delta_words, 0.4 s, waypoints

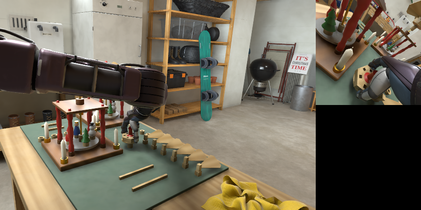R -86 369 853, 0 100 0, -64 0 77, 61, tips 13 3 104, 20 78 106, 5 76 105, -8 33 55, -18 33 50. Base. Camera 422, 1 26 96, 100 -6 0

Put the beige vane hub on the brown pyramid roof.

R right 0 close 18t500514500i499495500m500494500r500500498l500500498 B500500500
